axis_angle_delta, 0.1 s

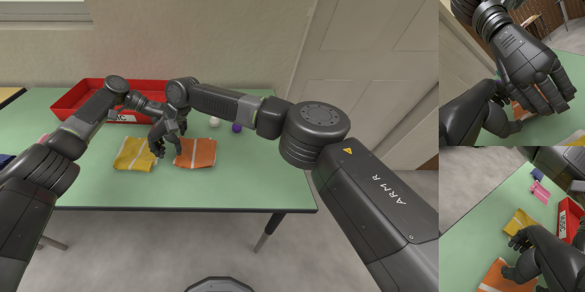R 518 163 66, -5 -15 -99, 1 99 -15, 41, tips 15 19 125, 21 75 126, 4 75 126, -13 76 122, -28 78 110. L 613 162 66, -6 -30 -95, 1 95 -30, 41, tips 15 -19 125, 21 -75 126, 4 -75 126, -13 -76 122, -28 -78 109. Base. Head 0 40. Camera 143 1 511, 67 0 -74, 0 -100 0

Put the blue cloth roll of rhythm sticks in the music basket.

right position: -0.3 -1.3 0.4; rotation: 0.68 0.05 -0.73 1.4; gripper: 4.2; thumb: 0.0 0.0 0.0; index: 0.0 0.0 0.0; middle: 0.0 0.0 0.0; ring: 0.0 0.0 0.0; little: 0.0 0.0 0.0
left position: 0.0 0.2 0.3; rotation: 0.22 0.10 0.97 3.1; gripper: 4.2; thumb: 0.0 0.1 0.0; index: 0.0 0.0 0.0; middle: 0.0 0.0 0.0; ring: 0.0 -0.1 0.0; little: 0.0 -0.1 0.0
base: 0.0 0.0 0.0
